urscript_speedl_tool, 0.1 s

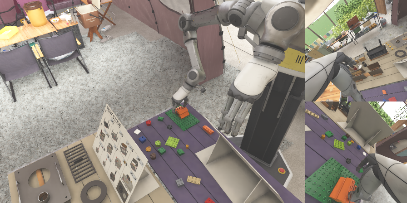R 93 986 1008, -5 99 9, -84 0 -54, 45, tips 12 9 134, 17 93 135, 7 47 74, -11 45 66. L 186 432 415, 0 100 0, 68 0 73, 104, tips 9 10 133, 25 -112 135, 7 -113 135, -11 -113 131. Base. Camera 1057, -5 67 74, 100 7 0

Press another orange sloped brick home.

speedl(in_tool([0.005, 0.048, 0.012, 0.05, 0.37, -0.01]), a=5) # right
rq_move(142) # right
set_thumb([0.000, 0.000, 0.000]) # right
set_index([0.000, 0.000, 0.000]) # right
set_middle([0.000, 0.001, 0.016]) # right
set_ring([0.000, 0.000, 0.000]) # right
speedl(in_tool([0.000, 0.000, 0.000, 0.00, 0.00, 0.00]), a=5) # left
rq_move(0) # left
set_thumb([0.000, 0.000, 0.000]) # left
set_index([0.000, 0.000, 0.000]) # left
set_middle([0.000, 0.000, 0.000]) # left
set_ring([0.000, 0.000, 0.000]) # left
set_base([0.000, 0.000, 0.00])
